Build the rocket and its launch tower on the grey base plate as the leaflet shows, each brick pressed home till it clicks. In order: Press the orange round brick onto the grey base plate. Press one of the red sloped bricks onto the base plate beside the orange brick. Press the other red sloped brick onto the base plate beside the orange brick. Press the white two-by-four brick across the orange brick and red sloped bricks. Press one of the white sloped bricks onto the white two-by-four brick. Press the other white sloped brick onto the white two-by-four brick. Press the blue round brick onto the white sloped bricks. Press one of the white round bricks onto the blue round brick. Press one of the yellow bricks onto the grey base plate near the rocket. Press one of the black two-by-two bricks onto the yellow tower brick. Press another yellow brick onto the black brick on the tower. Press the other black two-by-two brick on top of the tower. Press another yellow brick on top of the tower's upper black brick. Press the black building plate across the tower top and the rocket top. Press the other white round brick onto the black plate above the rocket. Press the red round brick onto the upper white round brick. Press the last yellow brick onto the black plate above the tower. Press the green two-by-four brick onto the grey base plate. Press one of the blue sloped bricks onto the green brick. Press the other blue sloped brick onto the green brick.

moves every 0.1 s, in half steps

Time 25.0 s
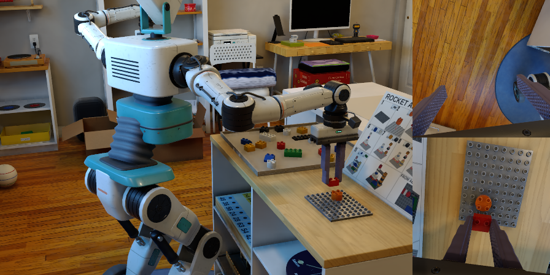C519 R586651584501600500403501475031e516589558 L429606824500600500566500425128e369549780

R500504500
R500514500
R500526500e497508500
R500528500
R501524498
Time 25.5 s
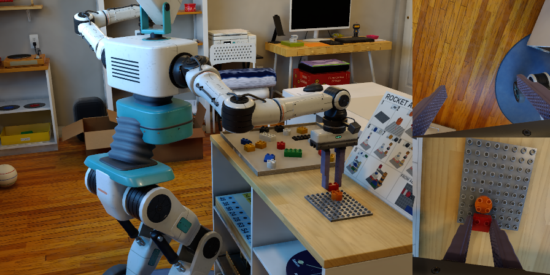C519 R586655584501600499403500474031e516589558 L429606824500600500566500425128e369549780

R501516498
R500510500
R500506500
R500508500
R500512500
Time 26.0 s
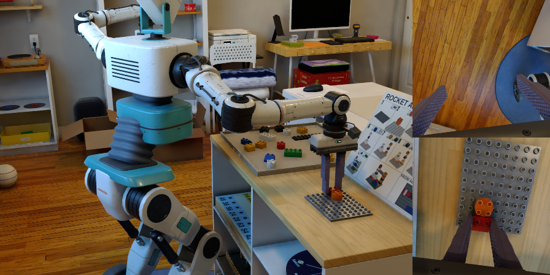C519 R587658583501600500403501475031e516589558 L429606824500600500566500425128e369549780

R499516502
R499520502
R499520502
hold
hold
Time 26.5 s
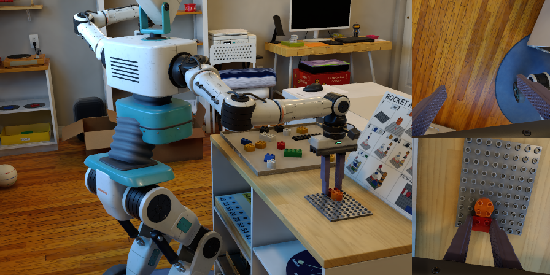C519 R587659583501600499403501475031e516589558 L429606825500600500566500425128e369549780

hold
R499512502
R499504502502500501519
R499502502
hold
hold
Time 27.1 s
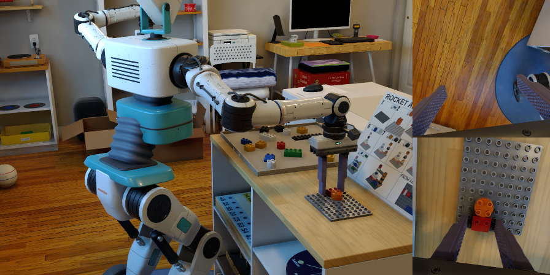C519 R587659584501600500403500475050e516589558 L429606824500600500566500425128e369549780

R500496500
R500484500e502504501
R500470500e502504501
R500452507e506500502
R498440519e510494503
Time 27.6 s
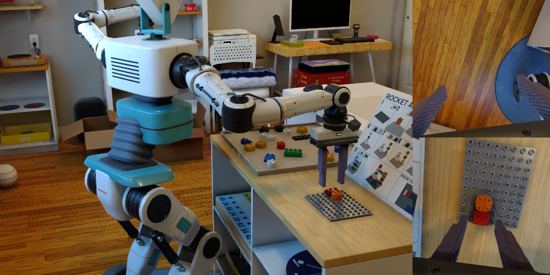C519 R586651585501600500403501475050e516589558 L429606824500600500566500425128e369549780

R494446548500502500500e516492505
R489458580e530490510
R487474603499504502500e542484514
R486486617e553484523
R485494625502504501500
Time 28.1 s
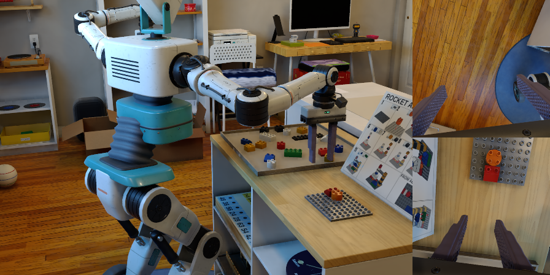C519 R583642610500600499403500477050e525586561 L429606824500600500566500425128e369548780

R490496626503506500500
R495500625502506501500
R505498625502506501500
R519498623503506500500
R534498620503506500500
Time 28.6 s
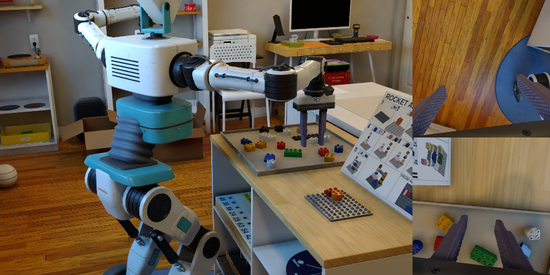C519 R585642644500600499402500483050e546574576 L429606824500600500566500425128e369548780

R553500611
R567502599503504500500
R567510584503504500500
R557520564
R538526539501502498500
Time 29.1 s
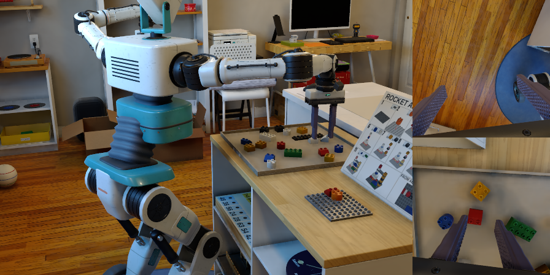C519 R599645666499600499401499486050e562567601 L429606824500600500566500425128e369548780

R521526519
R510518507
R504506501
hold
hold
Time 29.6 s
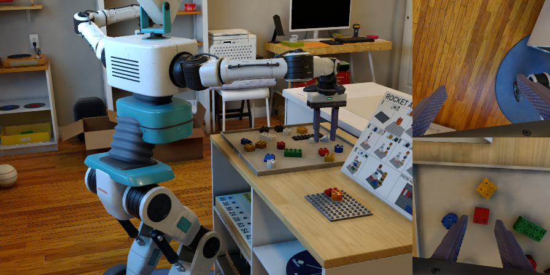C519 R601648668500600500401500486050e563568605 L429606824500600500566500425128e369548780

hold
hold
hold
R501500498
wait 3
R498516499
R500534497
R500542497e500504503
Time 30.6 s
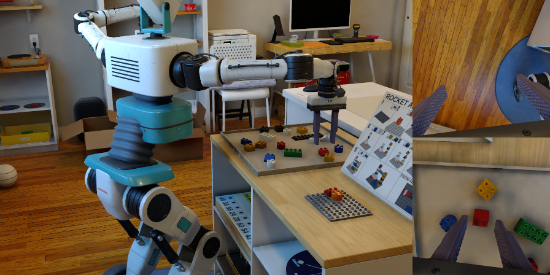C519 R601651667500600500401500486050e563569605 L429606824500600500566500425128e369548780

R500542500
R500532500
R500524500
R500512500
hold
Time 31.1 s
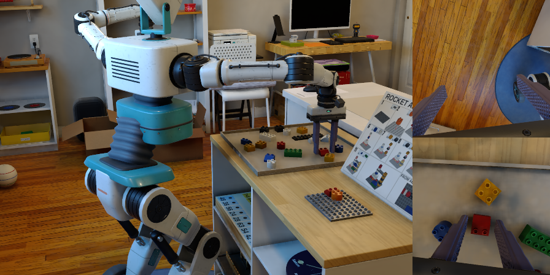C519 R601659667500600500401500486050e563571606 L429606824500600500566500425128e369549780

R500500500
R500500500501500498460
R500500500501500498460
R500498500500500500460
hold
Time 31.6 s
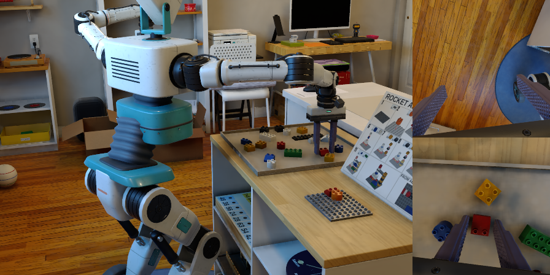C519 R601659667500600500401500486034e563571605 L429606824500600500566500425128e369549780

R500500500500500500460
R500500500500500500490
R500500500500500500490
R500500500500500500490
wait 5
R500486500
R500468500
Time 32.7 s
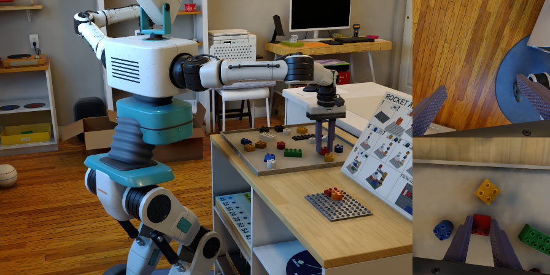C519 R601657667500600500401500486031e563570605 L429606824500600500566500425128e369549780

R496450495
R491440486
R475446461
R455460433499498502500
R444478409500496503500
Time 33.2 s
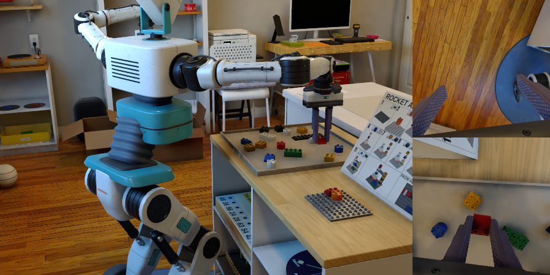C519 R596644659501600500401501486031e558569594 L429606824500600500566500425128e369549780

R441492397500496503500
R449500388499496502500
R463504381499494502500
R478504375499494502500
R489504373499496502500e416544438
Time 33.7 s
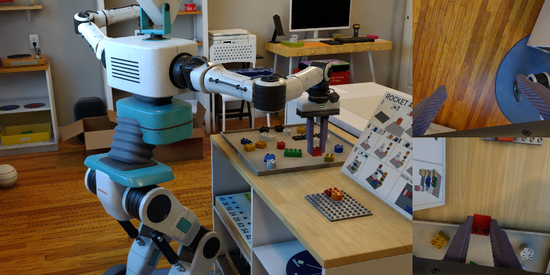C519 R584644624500600501402501481031e537579568 L429606824500600500566500425128e369549780

R500502374499496502500e427544457
R509502373497494500500
R513504374497494500500
R516504374497496500500
R520504375498496499500e467512487
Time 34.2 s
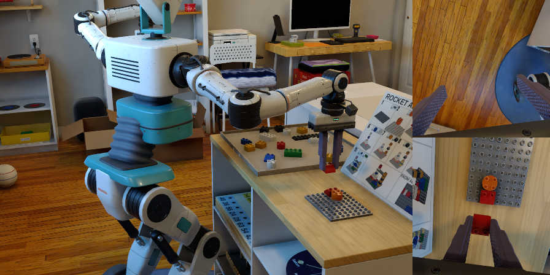C519 R587644590500600501403500476031e520587559 L429606824500600500566500425128e369549780

R521506380498496499500e476510492
R517514395e488506496
R513522417497498500500
R510528447
R508526473
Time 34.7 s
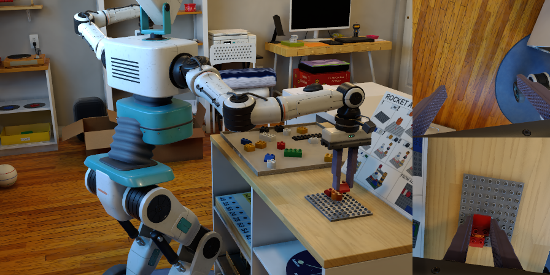C519 R590649569499600501403500474031e516589558 L429606824500600500566500425128e369549780

R503516490
hold
hold
R502500501
R502502501
R500514500
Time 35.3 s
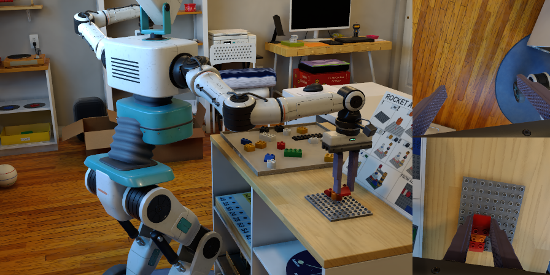C519 R591651568500600500403500474031e516588558 L429606824500600500566500425128e369549780

R500526500
R500528500501498498500
R500524503e499510502
R499516502
R502510501
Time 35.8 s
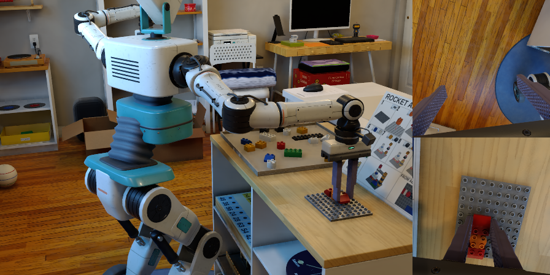C519 R591657568500600501404500473031e516590558 L429606824500600500566500425128e369548780

R500508500
R500506500
R500512500
R500518500
R500522500
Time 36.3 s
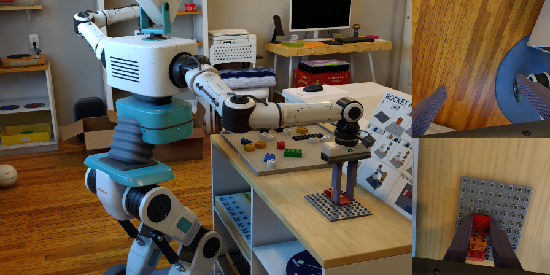C519 R591659568501600501404501474031e516590558 L429606824500600500566500425128e369548780

R500522500
R500522500502500501500
hold
hold
R500512500
R498504499502500501519
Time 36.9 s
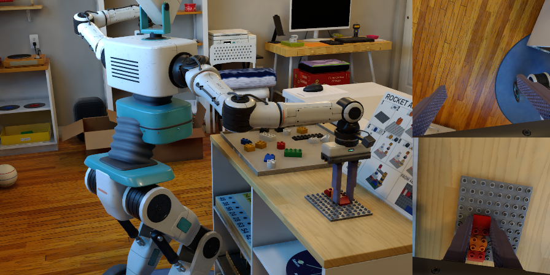C519 R591659568500600500404500474031e516589558 L429606824500600500566500425128e369549780

R500502500
R500502500
hold
hold
hold
R500496500
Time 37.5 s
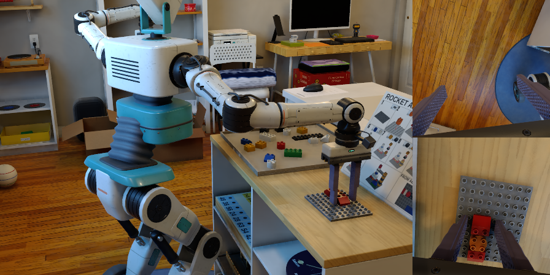C519 R591659568500600501404500474050e516589558 L429606824500600500566500425128e369548780

R500484500
R499468502
R497450508e500500500
R497440520500498500500e502502501
R490446553500496500500e504498501
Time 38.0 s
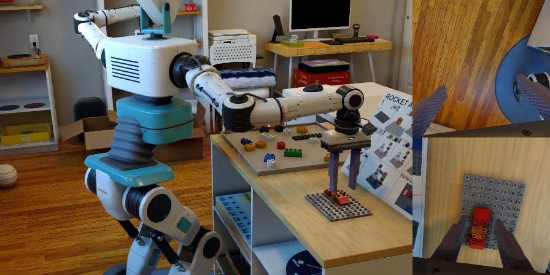C519 R590649570500600501404500473050e516589558 L429606824500600500566500425128e369548780

R480460585500494500500e504498501
R475478609500492500500e512498504
R472490622500492500500e518496506
R471496627502492501500e531490512
R471498627502490501500e541486516
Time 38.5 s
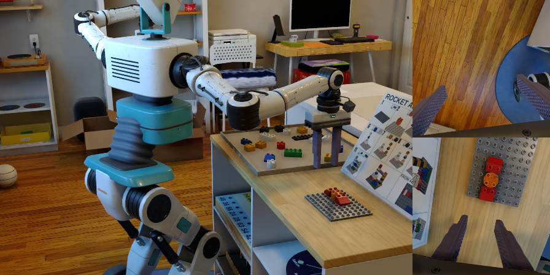C519 R584643599501600500406501467050e520588559 L429606824500600500566500425128e369549780

R470500628502490501500e550478520
R472500629502490501500e559476528
R470500628502488501500
R473498628502488501500
R470500628502488501500
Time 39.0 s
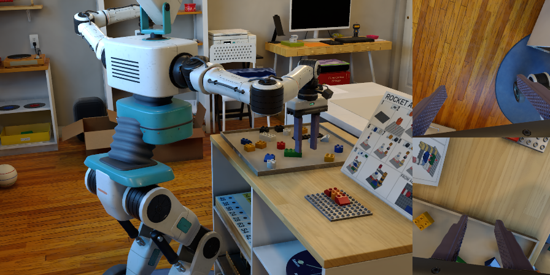C519 R576642633500600499410500457050e538580569 L429606824500600500566500425128e369549780

R472500629502488501500
R472500629502488501500
R472500629504490501500e572454600
R472500629504490501500
R474498629503490500500
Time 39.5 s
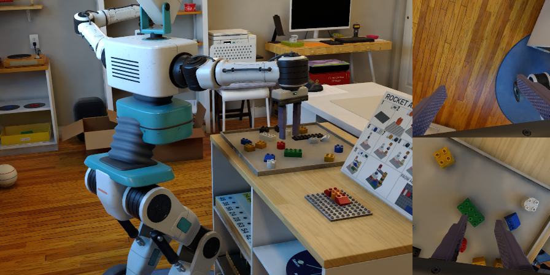C519 R567642668500600500415500448050e558567594 L429606824500600500566500425128e369548780

R472498629502490501500
R472500629502490501500e534476627
R472500629503490500500e521478627
R472502625503492500500e510486626
R477510609503494500500
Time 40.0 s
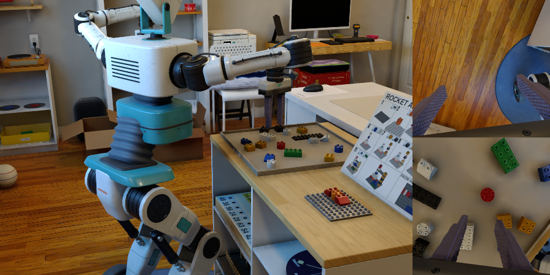C519 R559642702500600499420499440050e566561629 L429606824500600500566500425128e369549780

R482520589503494500500
R491526558
R495528529
R499518512
hold
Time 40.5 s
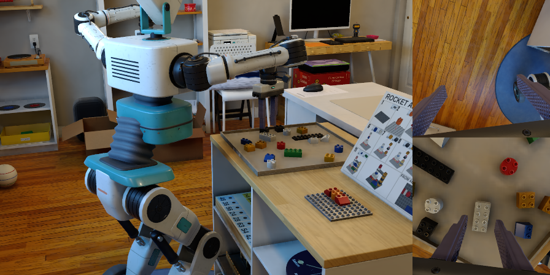C519 R556648716500600500421500438050e565564643 L429606824500600500566500425128e369549780

hold
R501500498500498500500
hold
hold
R500514500
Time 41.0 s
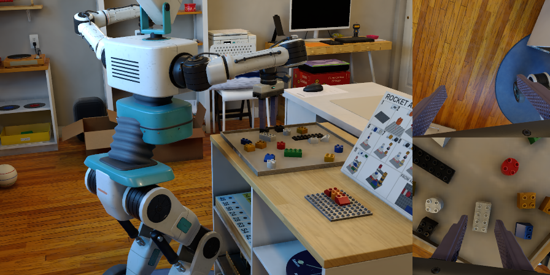C519 R556648716500600500422500437050e565564643 L429606824500600500566500425128e369549780

R500532500
R500542500
R500542500
R500534500
R498524499
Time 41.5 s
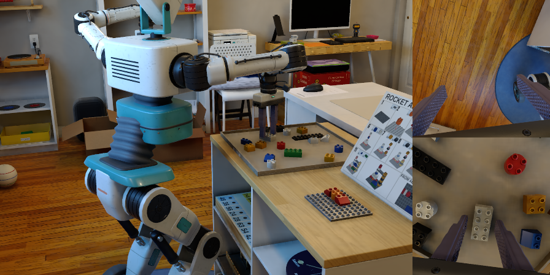C519 R556657716500600500422500438050e566569644 L429606824500600500566500425128e369549780

R498512499
hold
hold
R500500500500500500460
R502500501500502500460
R502500501500502500460
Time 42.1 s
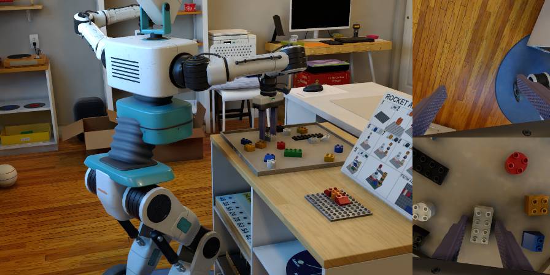C519 R556659715500600500421500438040e566569644 L429606824500600500566500425128e369549780

hold
R498498499500498500469
hold
R500500500
hold
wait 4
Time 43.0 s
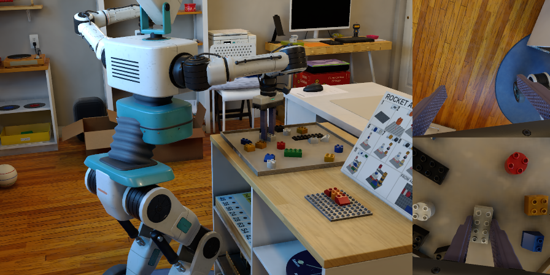C519 R556659715500600500422500438031e566569644 L429606824500600500566500425128e369549780

R500482500
R500464500
R502446491500502500500e499472484
R507440475500504500500e500464467
R515448441500506500500
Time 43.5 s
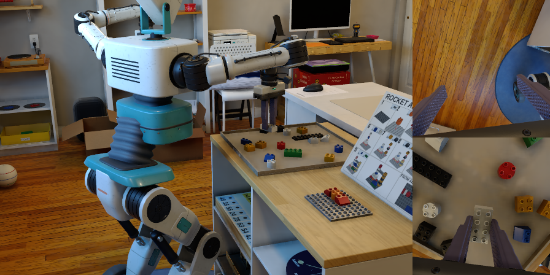C519 R557647712500600501421501439031e566564640 L429606824500600500566500425128e369549780

R520464407499506502500
R526482384499508502500
R529494373499510502500
R530500369497510500500
R531502367497510500500
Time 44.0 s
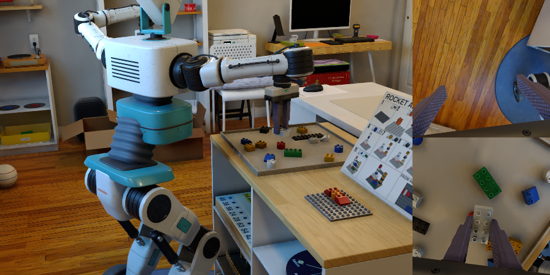C519 R564643683500600501416500445031e563565608 L429606824500600500566500425128e369549780

R530502369497512500500
R530502369498512499500
R531504367498512499500
R531504367497514500500
R531502367497514500500
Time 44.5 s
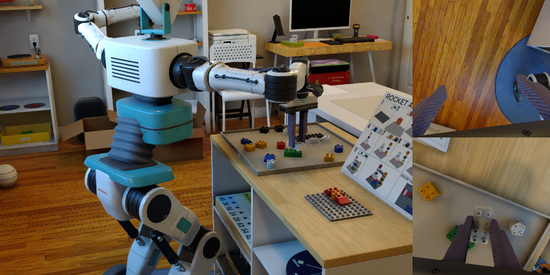C519 R573644643500600501410500456031e546575576 L429606824500600500566500425128e369549780

R531502367497512500500e417546431
R531502367497512500500
R531502370497512500500
R532502366497512500500
R532502366498512499500e445524476
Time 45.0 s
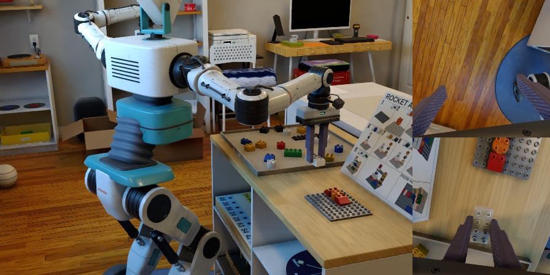C519 R580644612499600501406500466031e525586561 L429606824500600500566500425128e369549780

R531504367498512499500e455522483
R530506372497510500500e466516489
R528512385497508500500e482504494
R525520405497506498500e488502496
R517526438497504498500
